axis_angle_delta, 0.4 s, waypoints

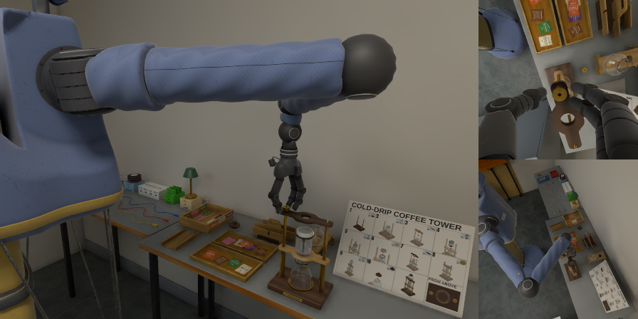R 659 -359 310, 1 0 -100, 99 -12 1, 42, tips 0 -33 177, 15 32 178, -15 32 178. Base. Camera -183 -968 735, 68 69 -25, 71 -70 2

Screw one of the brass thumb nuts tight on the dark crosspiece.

position: 0.1 -0.1 0.3; rotation: -0.01 0.00 1.00 43.8; gripper: 4.2; thumb: 0.0 0.0 0.0; index: 0.0 0.0 0.0; middle: 0.0 0.1 0.0
base: 0.0 0.0 0.0
